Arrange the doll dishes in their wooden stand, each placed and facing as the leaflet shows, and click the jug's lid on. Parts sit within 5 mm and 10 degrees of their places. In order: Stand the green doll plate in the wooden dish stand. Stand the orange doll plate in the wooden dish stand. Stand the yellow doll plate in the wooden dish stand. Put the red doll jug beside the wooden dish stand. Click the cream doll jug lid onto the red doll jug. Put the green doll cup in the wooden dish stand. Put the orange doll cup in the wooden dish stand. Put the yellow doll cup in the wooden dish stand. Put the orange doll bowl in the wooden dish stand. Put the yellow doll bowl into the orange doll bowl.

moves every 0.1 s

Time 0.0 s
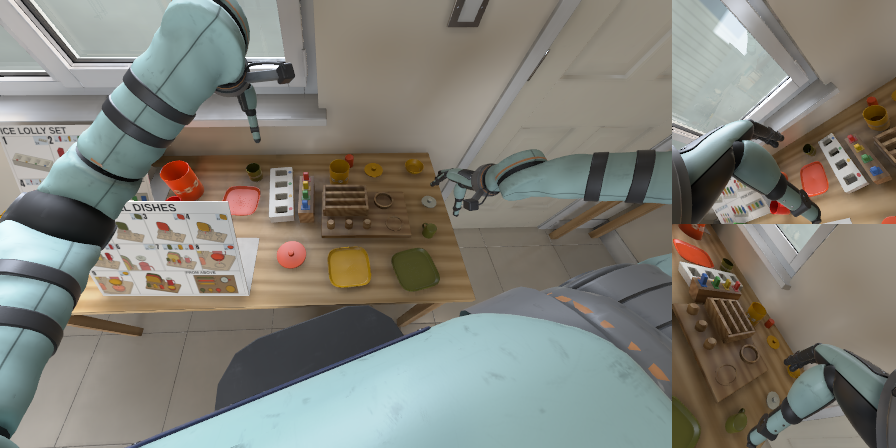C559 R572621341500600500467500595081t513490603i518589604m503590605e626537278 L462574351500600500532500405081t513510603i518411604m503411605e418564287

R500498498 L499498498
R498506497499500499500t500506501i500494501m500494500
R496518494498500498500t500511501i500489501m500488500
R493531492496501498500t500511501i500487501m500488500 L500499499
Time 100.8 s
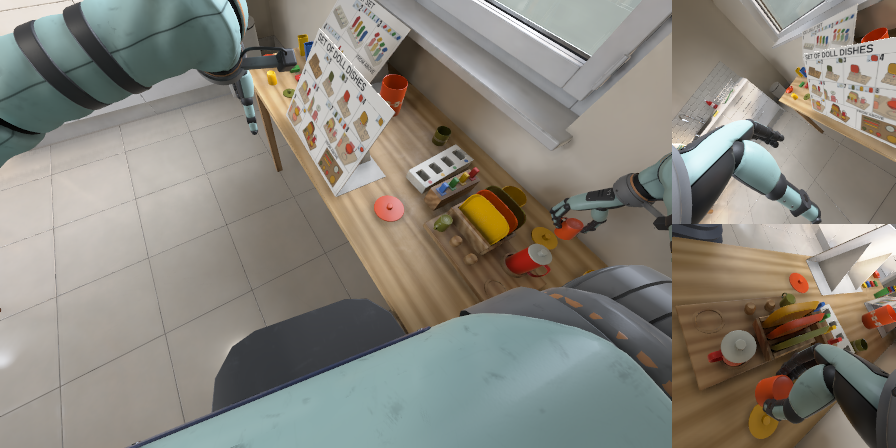C563 R642619310535591476426542553030t513519604i518561605m503562605e624581242 L465572343500600500532500405081t513510603i518411604m503411605e408541283

R488492469499472498500
R488493471499471498500
R487494472500471499500
R486494474500472500500e495500479
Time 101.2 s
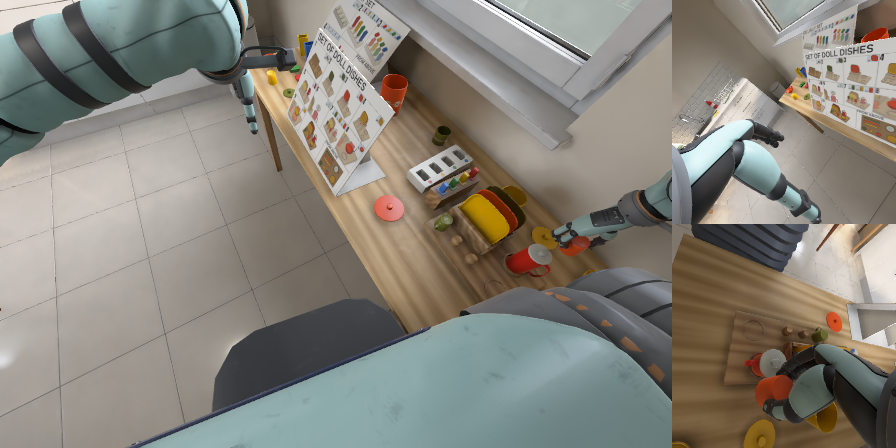C563 R637616298545589494413545517030t513519604i518561605m503562605e623579230 L465572343500600500532500405081t513510603i518411604m503411605e408541283

R485495477500472500500e494502482
R483496481500471500500e495500485
R482497484500471501500e497497488
R481498488499471502500e498498492
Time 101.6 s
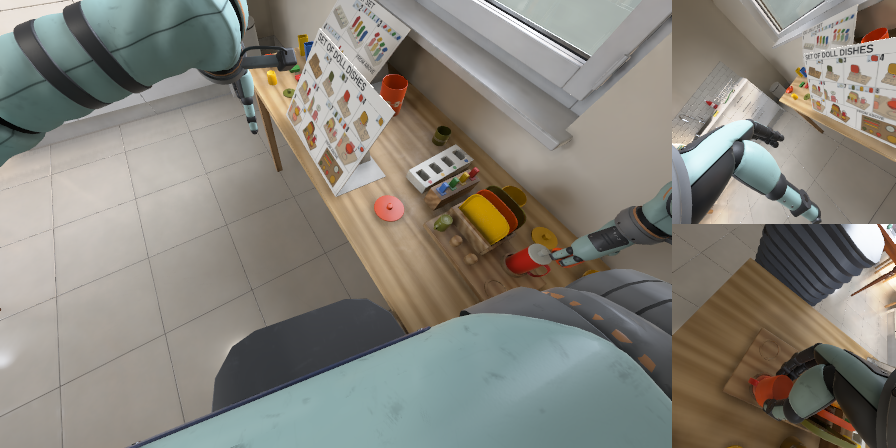C563 R630615291544589514414546479030t513519604i518561605m503562605e621580222 L465572344500600500532500405081t513510603i518411604m503411605e409541283

R479500492498472503500e500498497
R476501498498472504500
R474502503497472504500e508491509
R473504509496472504500e511491517
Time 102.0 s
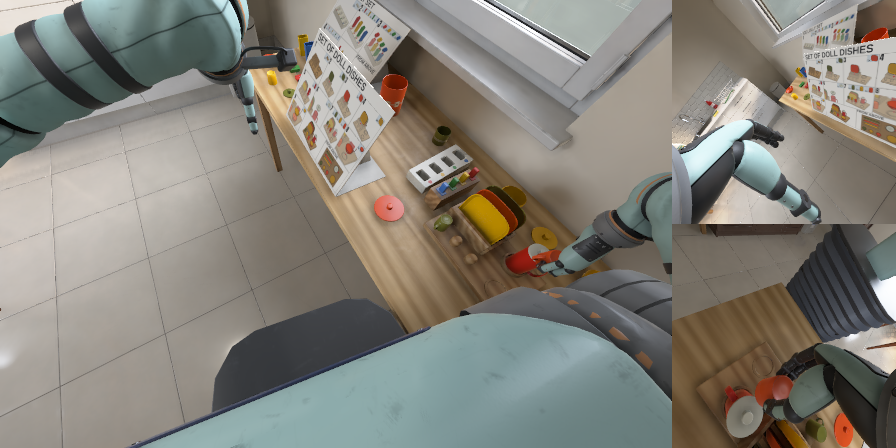C563 R621616290532591527426542447030t513519604i518561605m503562605e622578223 L465572344500600500532500405081t513510603i518411604m503411605e409541283

R471506513495472504500e511494527
R469509516495472503500e512491534
R469514517494473503500
R471524516494475503500
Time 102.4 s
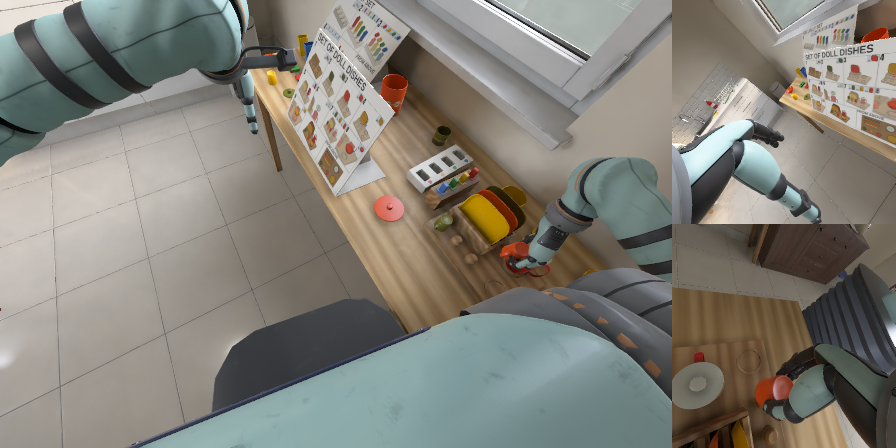C563 R605621297513595529459532415030t513519604i518561605m503562605e627575237 L465572344500600500532500405081t513510603i518411604m503411605e409541283

R475532514496479502500
R484531508498486501500i499492498
R492524503499493500500
R496513500
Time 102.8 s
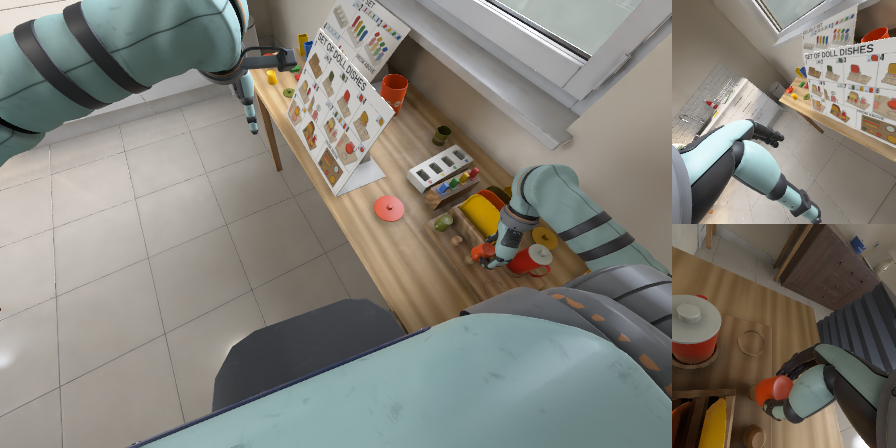C563 R598635302506596526479526406030t513518604i518560605m503562605e623584246 L465572343500600500532500405081t513510603i518411604m503411605e409541283

R499504499e500501501
hold
hold
hold
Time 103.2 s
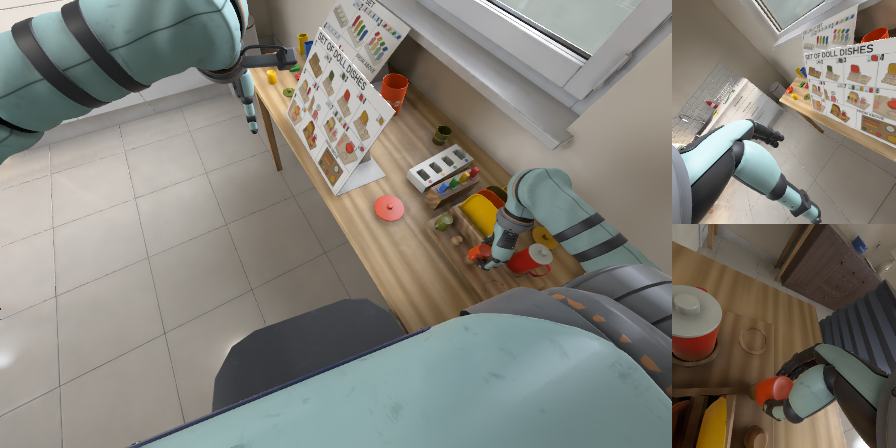C563 R598636302506596526479527406030t513518604i518560605m503561605e623584246 L465572343500600500532500405081t513510603i518411604m503411605e409541283

R501503500497501502500
R502507500494502503500
R502510500
R500512500
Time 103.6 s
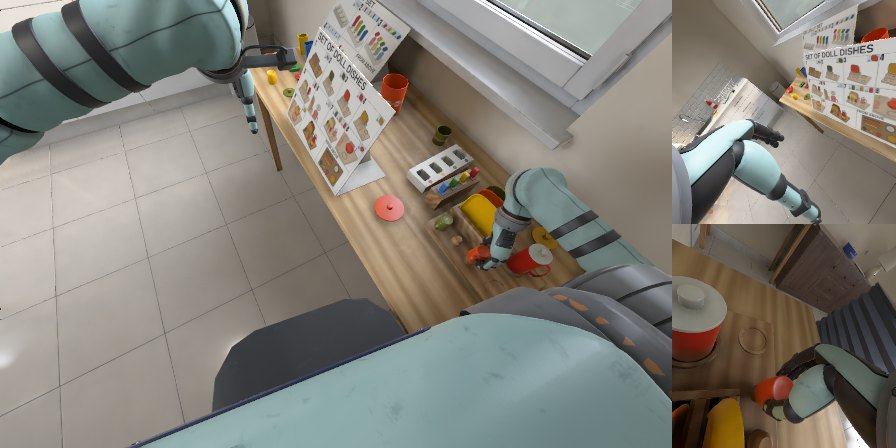C563 R598640302503598520477521405030t513518604i518560605m503561605e623585248 L465572343500600500532500405081t513510603i518411604m503411605e409541283

R499512499
R499511498
R500509498
R499507499500500500500
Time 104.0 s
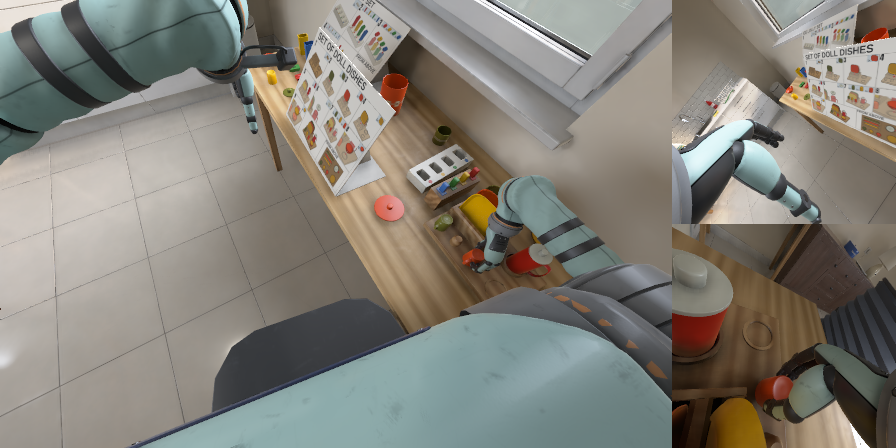C563 R598645302503598521477521405030t513518604i518560605m503561605e620589248 L465572343500600500532500405081t513510603i518411604m503411605e409541283

R499504499
hold
hold
hold
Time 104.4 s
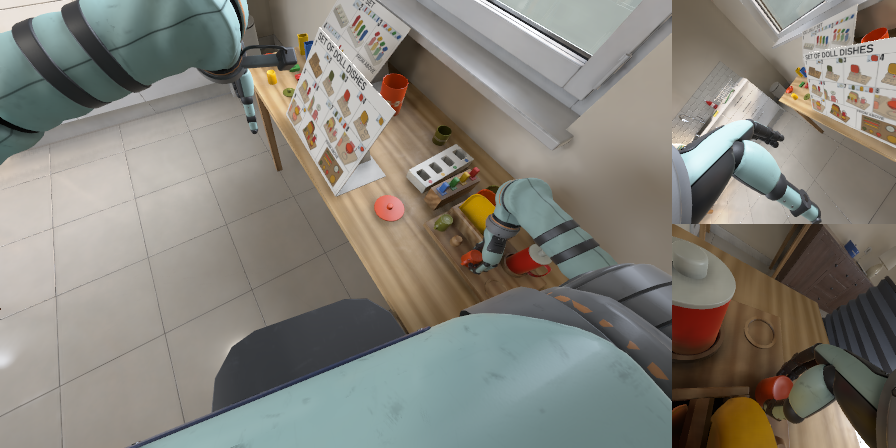C563 R598647302503598520477521405030t513518604i518560605m503561605e619590248 L465572343500600500532500405081t513510603i518411604m503411605e409541283

Rt501506499i500496499m500498499 L502509501501506499500t500495501i500505501m500506500
Rt500501500i500499500m500499500 L505521503502512498500t500489501i500511501m500511500
Rt500499500i500501500m500501500 L508534503503518498500t500489501i500512501m500512500
R500497499t500499500i500502500m500502500 L510542501503523498500t500488500i500511500m500512500
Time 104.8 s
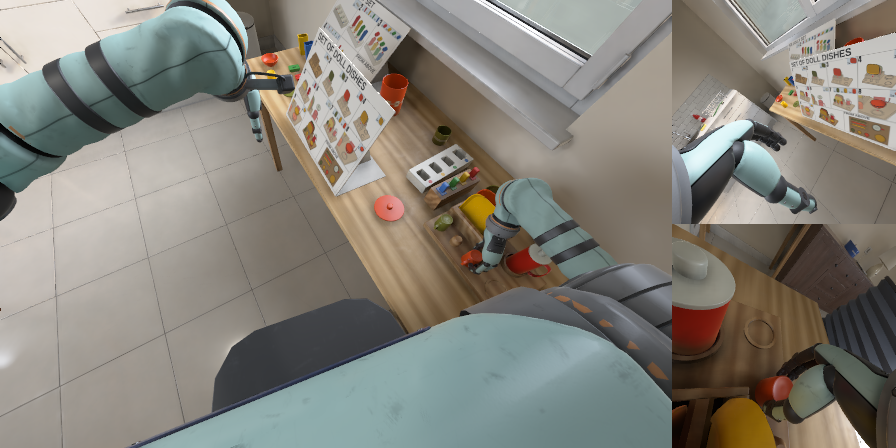C563 R598647302503598520477521405032t513517604i518561605m503562605e619590248 L467581345502600502516501401068t513501605i518421606m503420605e407551282

R500489499t500498500i500502500m500503500 L511541497502525498500t500496500i500502500m500501500
R499480499t500497500i500503500m500503500 L511535494501524498500t501482500i500511500m500506500
R498480500501504500500t500496500i500503500m500503500e507488503 L509526493500519499500t500497500i500503500
R497484501501510500500i500503500e504494500 L506517494500513499500t500499500i500502500
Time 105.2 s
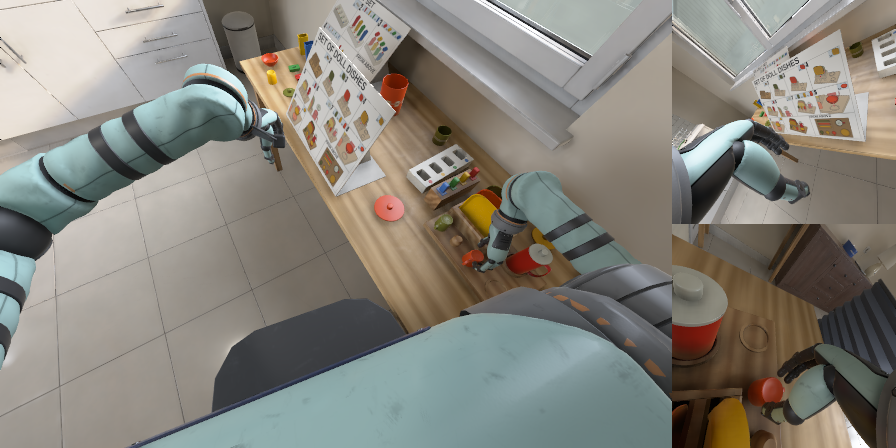C563 R598641302504598521474521406038t513514604i518564605m503566605e622585248 L472597344504600502482502402046t513488605i518431606m503428605e405565277

R495489501502516499500 L503508496500507499500
R492492502503521499500
R491494503504525499500
R491495503504526498500e495508492
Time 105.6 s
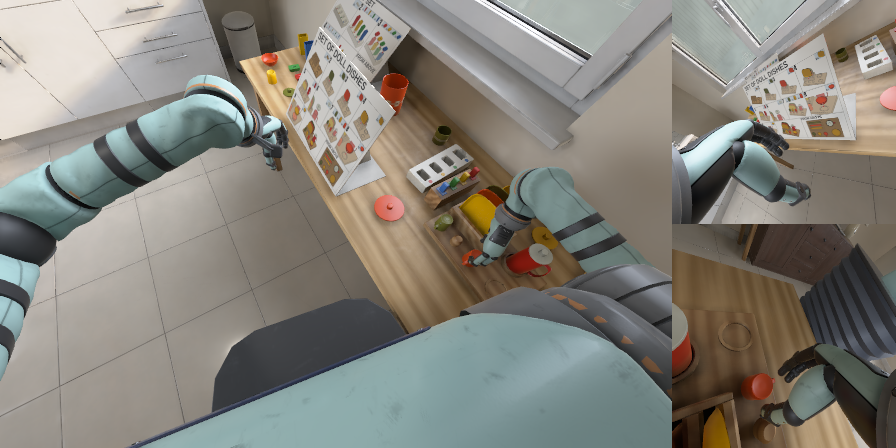C563 R595637303512597523447526419041t513513604i518566605m503567605e622585246 L473600343505600501476502403050t513492605i518429606m503429605e405566276

R491496503504526497500e494509493
R490496503503527497500e494508494
R491496503503527498500
R492495504503527498500
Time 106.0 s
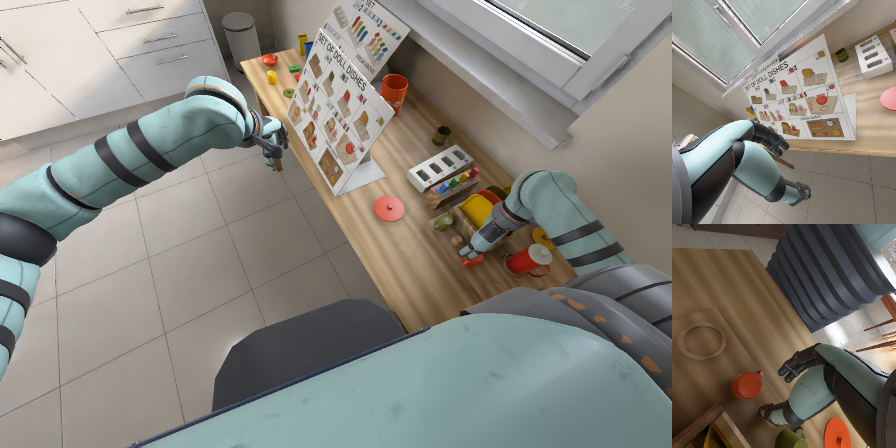C563 R592636305525595519421532448041t513512604i518566605m503567605e620589243 L473600343505600501476502403050t513492605i518429606m503429605e405567276

R493492505503526498500
R493490505503526498500
R495488505502527499500e499502498
R496484506503527500500e499501499
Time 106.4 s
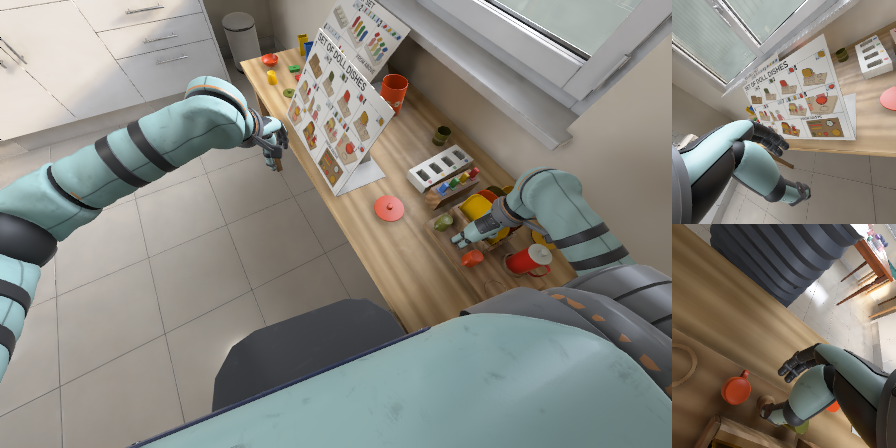C563 R590633308534593510408535485041t513512604i518566605m503567605e620589242 L473600343505600501476502403050t513492605i518429606m503429605e405567276

R498480507503526500500e502497500
R501476508504526501500e504494500
R503471509505526502500e505492499
R505467509506526503500e506489499
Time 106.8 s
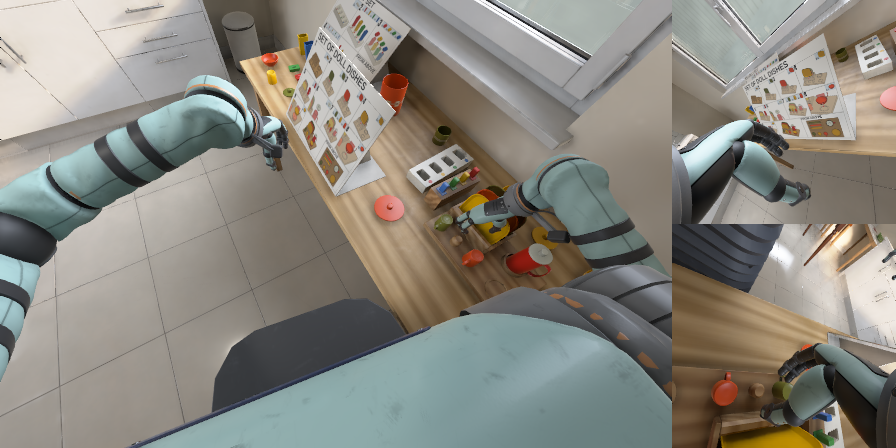C563 R590624311536593502408535520041t513512604i518566605m503567605e621586241 L473600343505600501476502403050t513492605i518429606m503429605e405566276

R506465511506526503500e507488501
R506466513505526504500e507488505
R505467516505526505500e507488508
R504470518505526506500e506490510
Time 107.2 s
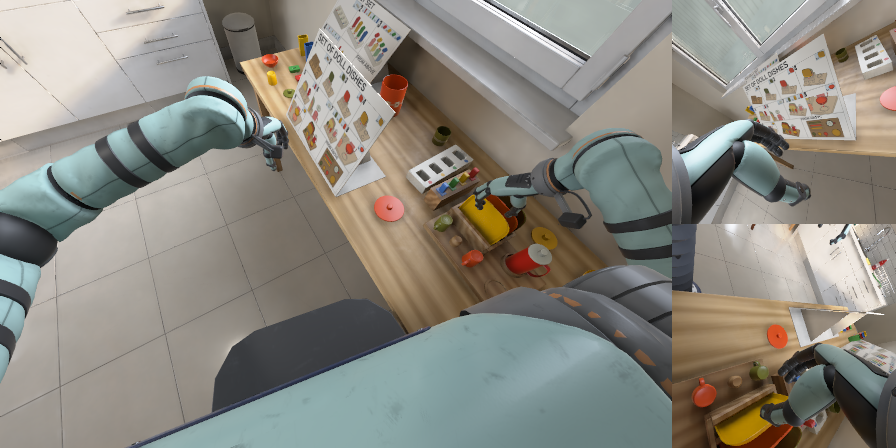C563 R592608318528596495425525562041t513512604i518566605m503567605e625581243 L473600343505600501476502403050t513492605i518429606m503429605e405567277

R503473519504525507500e505491512
R503475521504525508500e504493513
R502477522505525509500
R501480522506524509500
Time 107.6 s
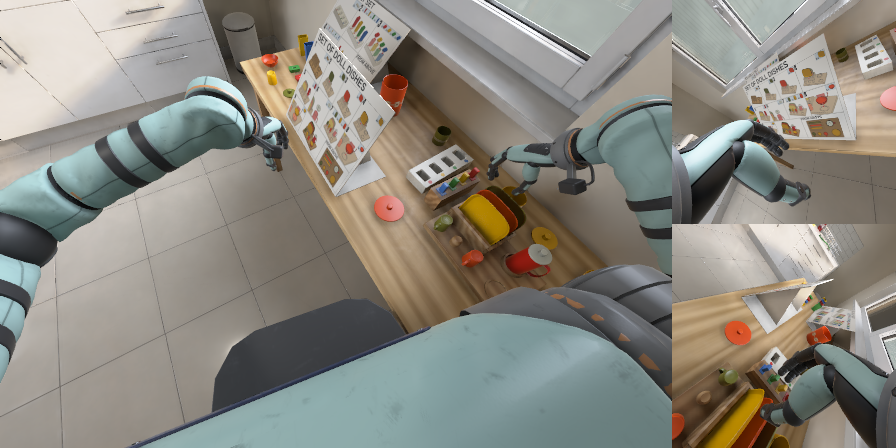C563 R593598327514599493453513587041t513512604i518566605m503567605e627577249 L473600343505600501476502403050t513492605i518429606m503429605e405567276

R500483521506523508500
R500487518506521507500
R500492513505516505500e497506507
R500497508504510503500
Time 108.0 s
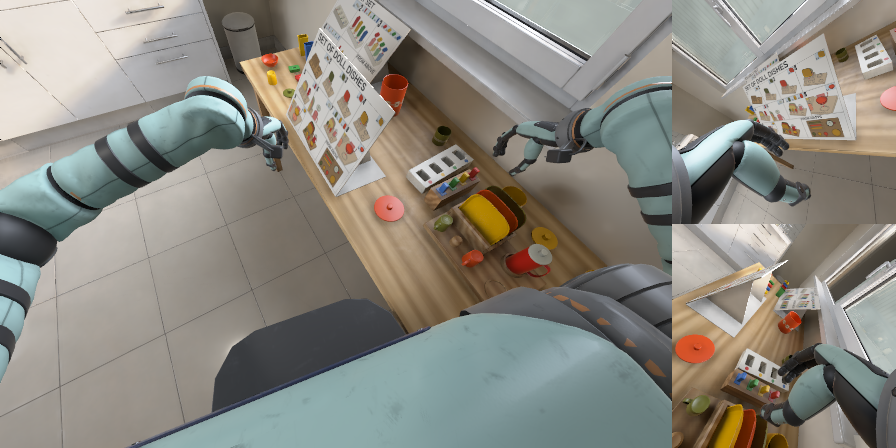C563 R593593336502600498481502598041t513512604i518566605m503567605e627577253 L473600343505600501476502403050t513492605i518429606m503429605e405567276

R500499504502505501500
hold
R499499498501500500500
R499499498
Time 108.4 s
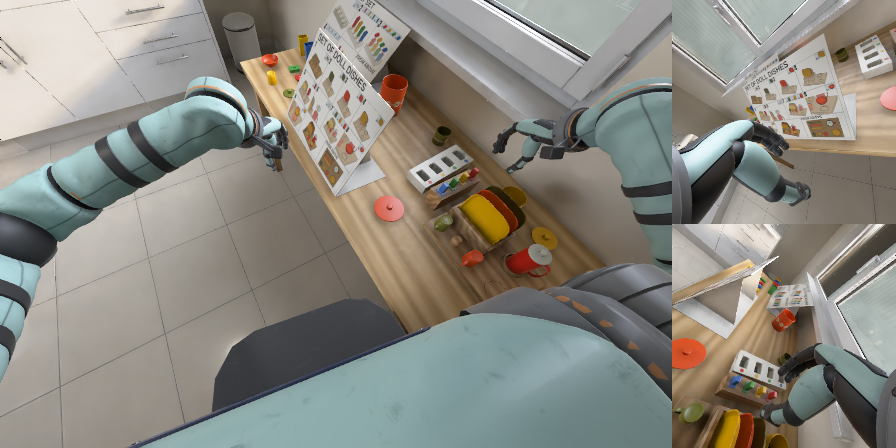C563 R593593337500600500485500599041t513512604i518566605m503567605e626578253 L473600343505600501476502403050t513492605i518429606m503429605e405567276

hold
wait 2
L499498498
L499497498
hold
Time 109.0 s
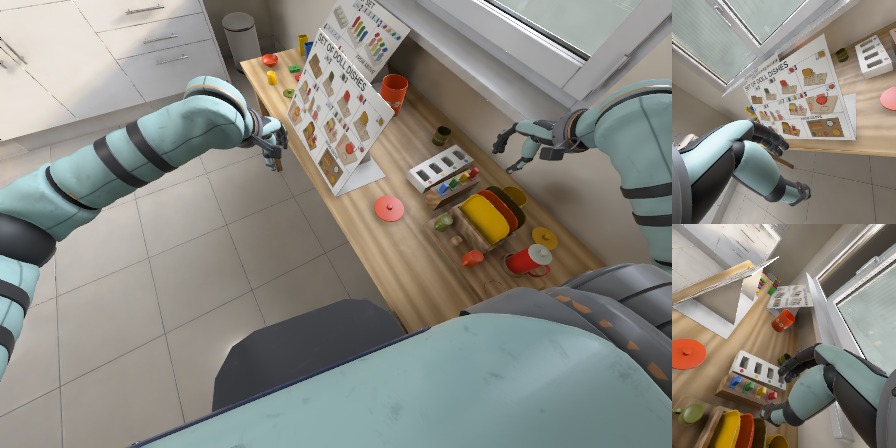C563 R593593337500600500485500599041t513512604i518566605m503567605e626578253 L473600343505600501476502403050t513492605i518429606m503429605e404566276

hold
hold
B501501500
B504502498
B509504496
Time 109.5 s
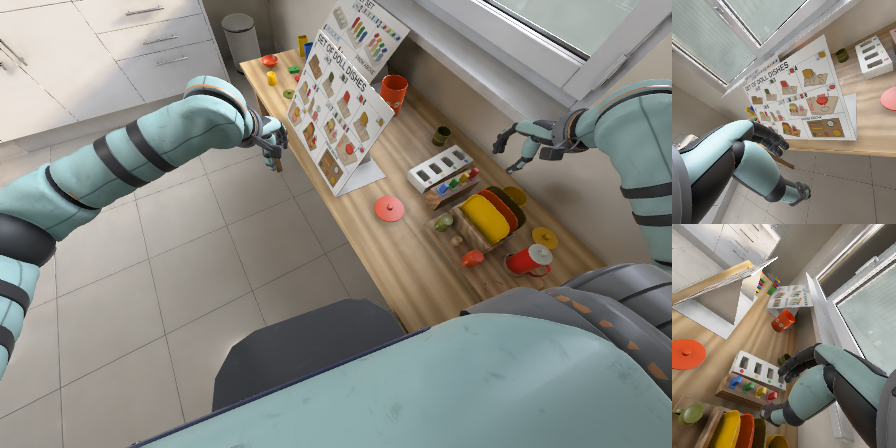C563 R593593338500600500485500599041t513512604i518566605m503567605e626578254 L473600343505600501476503403050t513492605i518429606m503429605e404567276

B514507495
B519510493
B524513491
B528515489
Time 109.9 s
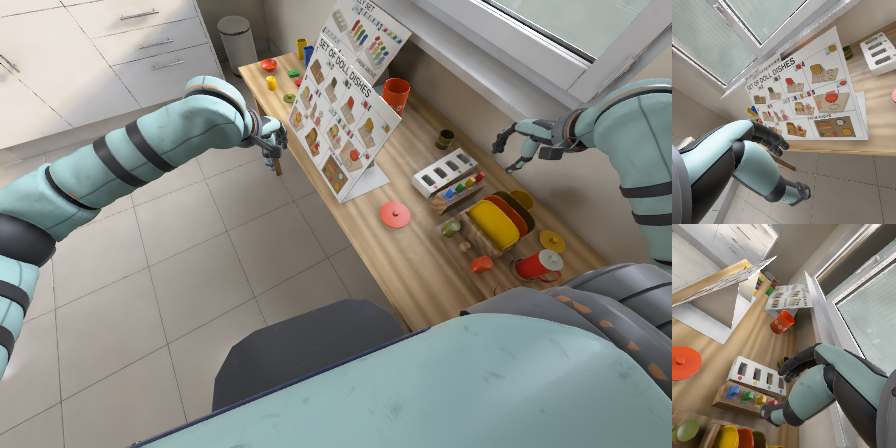C563 R593593338500600500485500599041t513512604i518566605m503567605e627578253 L472600343505600501476502403050t513492605i518429606m503429605e405567275

B532516487
B536518485
B540521484
B544523483
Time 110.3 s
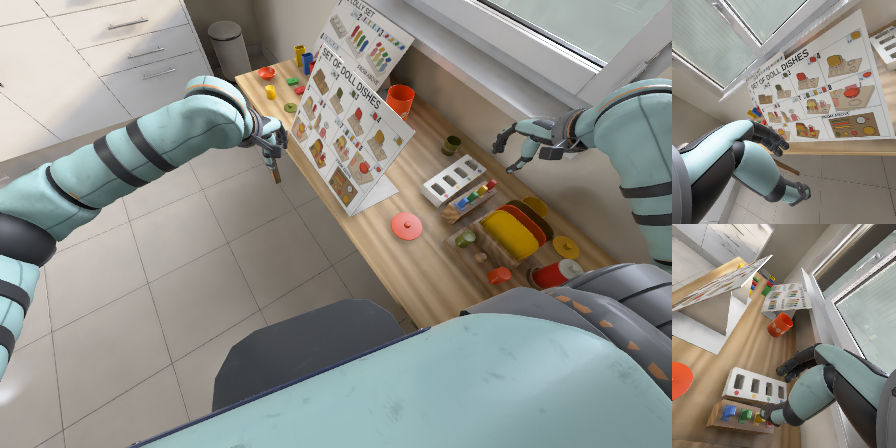C563 R593593338500600500485500599041t513512604i518566605m503567605e627578253 L472600343505600501476502403050t513492605i518429606m503429605e405567274

B548524481
B551526480
B554527479
B557528478
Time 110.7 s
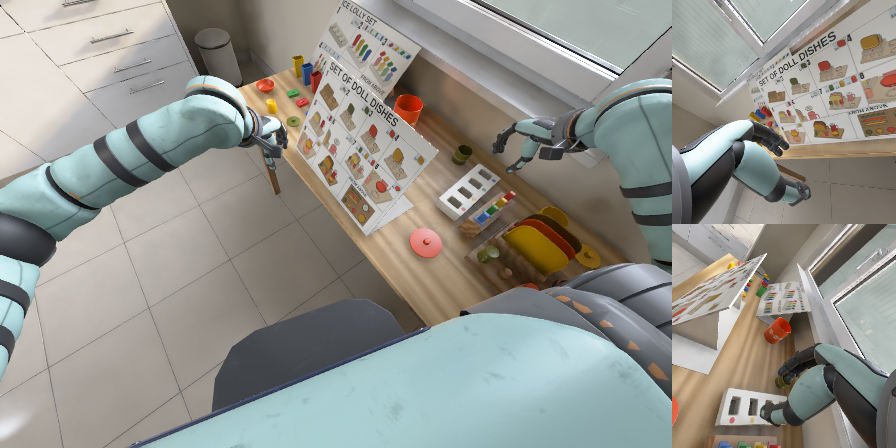C563 R593593338500600500485500599041t513512604i518566605m503567605e628578252 L473600343505600501476502403050t513492605i518429606m503429605e407567274

B559530477
B560531476
B562531475
B564531475
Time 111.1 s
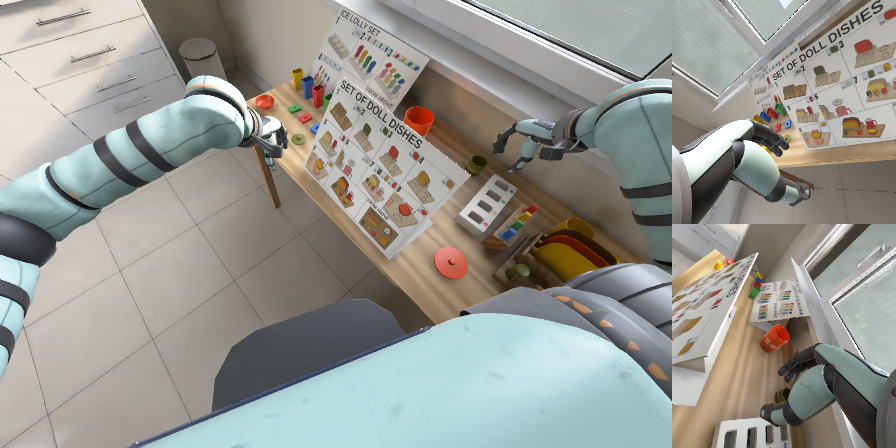C563 R593593338500600500485500599041t513512604i518566605m503567605e629578252 L473600343505600501476502403050t513492605i518429606m503429605e407566273

B565532475
B565533474
B565533474
B565533475
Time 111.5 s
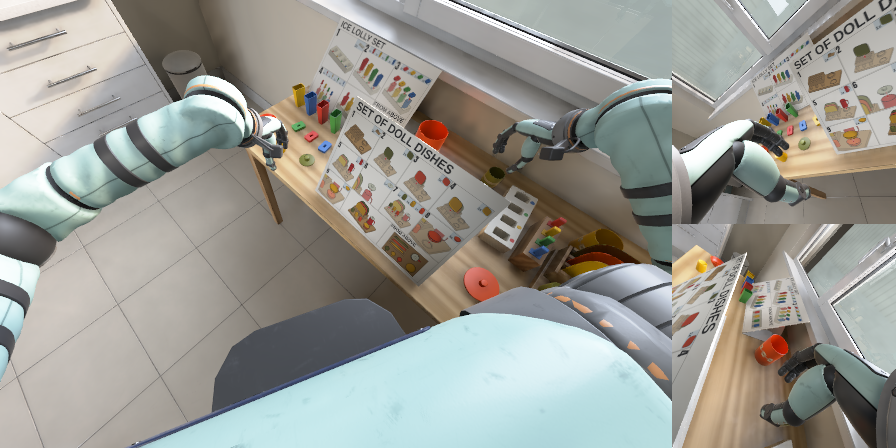C563 R593593337500600500485500599041t513512604i518566605m503567605e629578252 L473600343505600501476502403050t513492605i518429606m503429605e407566273

B565532475
B563531475
B562531475
B561531476
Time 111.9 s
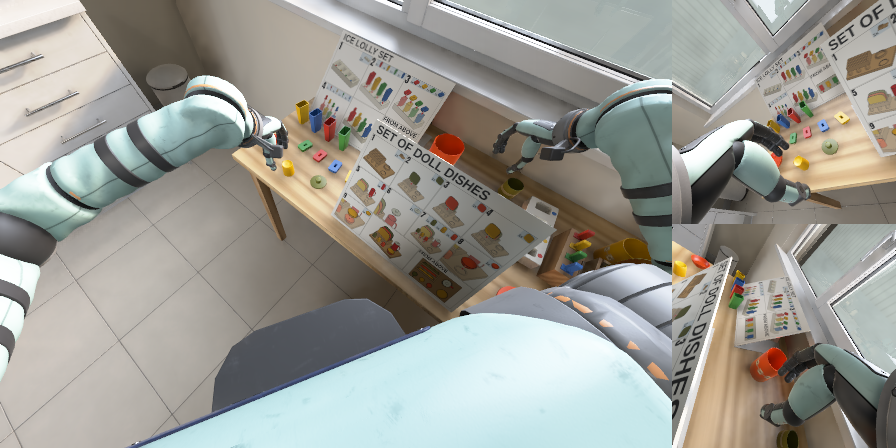C563 R593593337500600500485500599041t513512604i518566605m503567605e628578251 L473600343505600501476502403050t513492605i518429606m503429605e407566273

B559530477
B556528478
B553527479
B551526480
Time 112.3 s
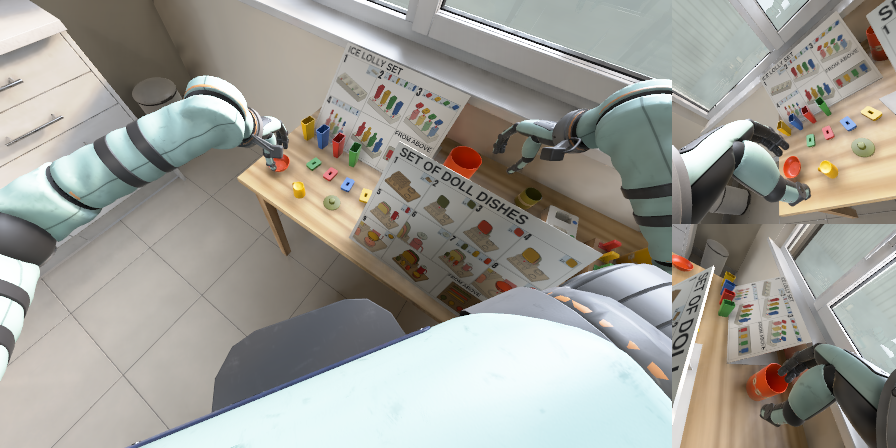C563 R594593337500600500485500599041t513512604i518566605m503567605e626578253 L473600343505600501476502403050t513492605i518429606m503429605e405566276

B548524481
B544522482
B540520484
B536519486
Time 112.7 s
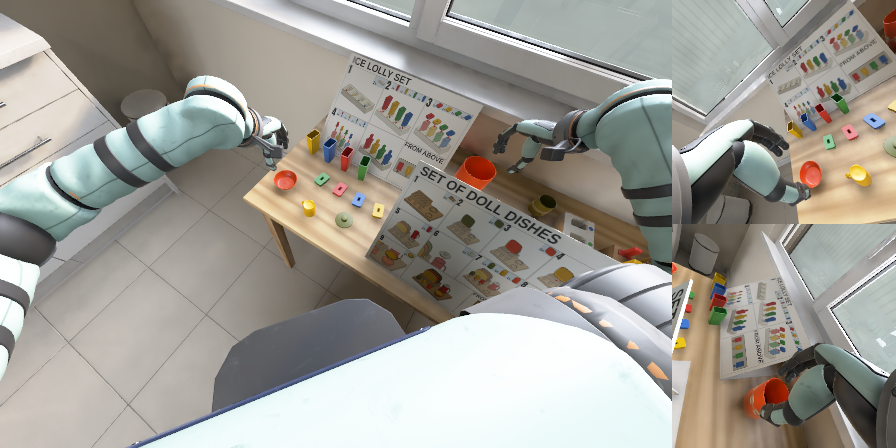C563 R594593337500600500485500599041t513512604i518566605m503567605e626578252 L473600343505600501476502403050t513492605i518429606m503429605e405566276

B532517487
B528514489
B523512491
B518510493
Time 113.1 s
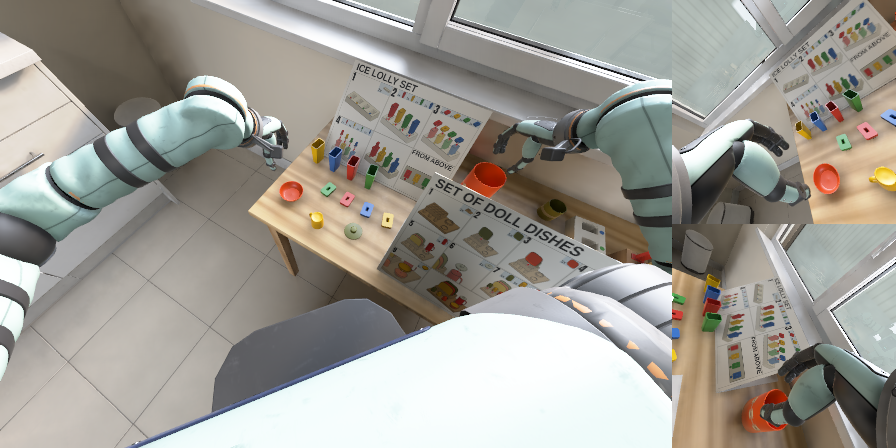C563 R594593337500600500485500599041t513512604i518566605m503567605e627578252 L473600342505600501476502403050t513492605i518429606m503429605e406566275

B514507495
B509504496
B504502498
hold
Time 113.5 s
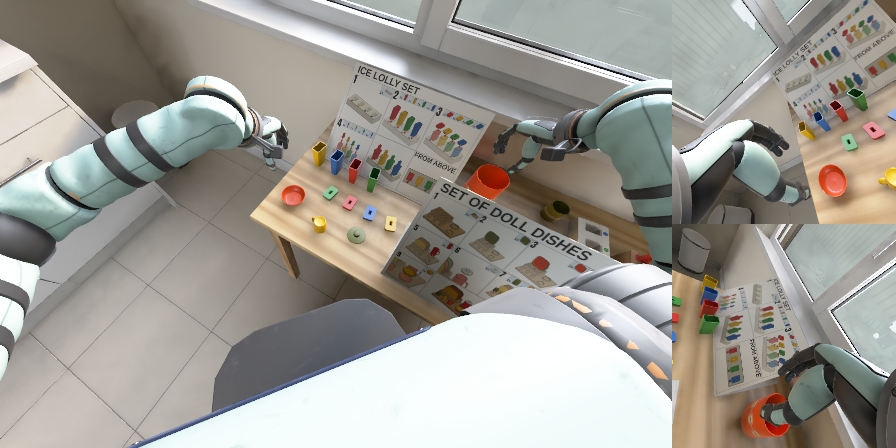C563 R594593337500600500485500599041t513512604i518566605m503567605e626578252 L473600342505600501476502403050t513492605i518429606m503429605e405566276

hold
hold
hold
L502507499500505500500
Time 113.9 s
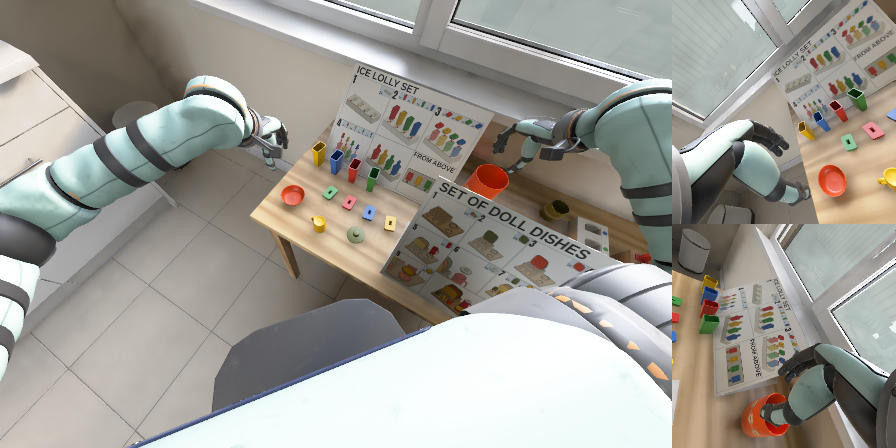C563 R593593337500600500485500599041t513512604i518566605m503567605e626578253 L473600343505600501475502403050t513492605i518429606m503429605e404566276

L507516498500512501500
L512526496501518501500
L516533493501522501500
L518537489500525501500
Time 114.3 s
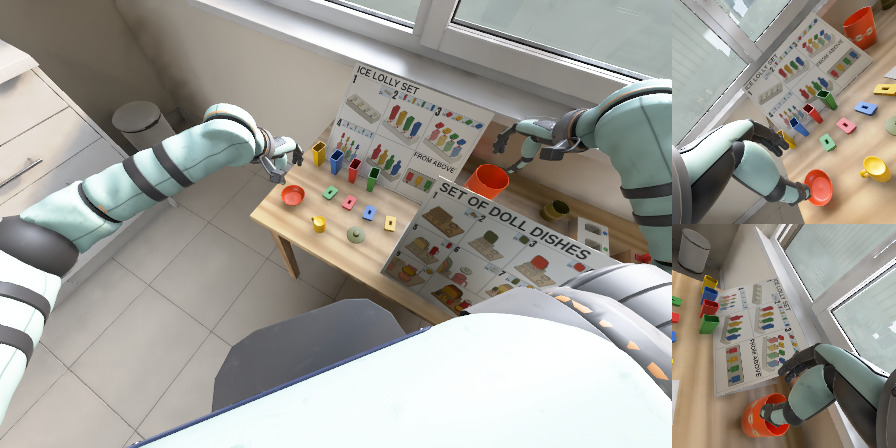C563 R593593337500600500485500599041t513512604i518566605m503567605e626578253 L479613341503600500448502415050t513492605i518429606m503429605e407573275

L519538486500526501500
L520537485500526500500
L519536484500526500500
L519534483501524501500
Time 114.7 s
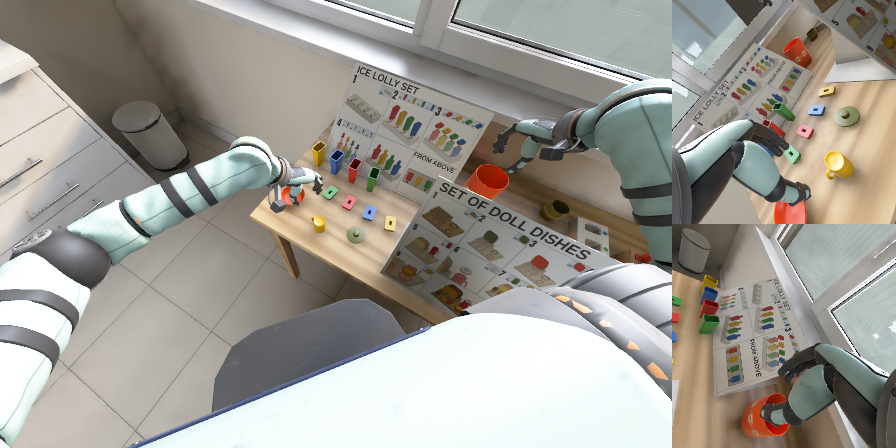C563 R593593337500600500485500599041t513512604i518566605m503567605e626578253 L488630334502600499419501442050t513492605i518429606m503429605e412580274

L518532484501522501500
L514525487501517501500
L509517491501511501500
L504509495501506501500
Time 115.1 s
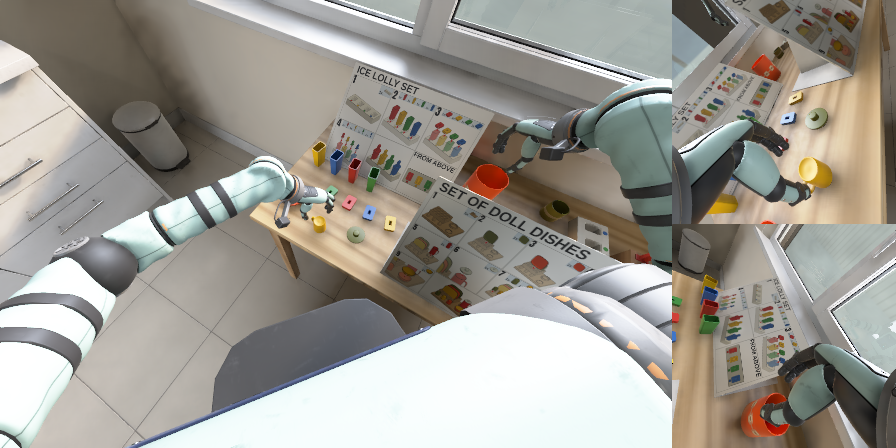C563 R593593337500600500485500599041t513512604i518566605m503567605e626578253 L493641330500600500408500461050t513492605i518429606m503429605e418585274

hold
hold
hold
L500501498500504499500
L500505498500508499500
